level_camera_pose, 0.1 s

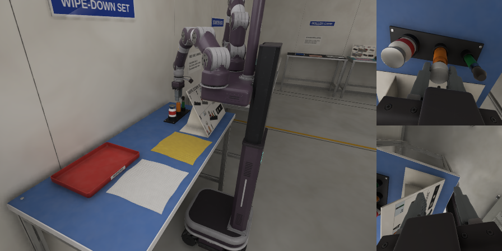R 272 336 1538, 0 100 0, 100 0 10, 53. L -58 475 1404, -1 100 0, 41 0 91, 33. Base. Camera 608, 1 44 90, 100 -2 0
R568584635500600500600500510053 L485619601499600500541500591033 B500500500

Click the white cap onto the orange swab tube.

L486622601499600501541500591022
